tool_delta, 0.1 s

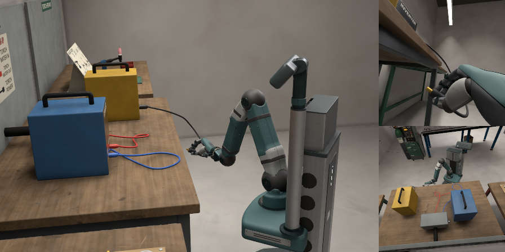R -4 828 2045, -74 51 45, 2 -64 77, 15, tips 15 31 124, 22 61 125, 4 61 125. Base. Camera 1507, -1 32 95, 100 3 0

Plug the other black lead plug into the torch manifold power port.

R519523479493519518485t504532485i498480491m501486494 B500500500
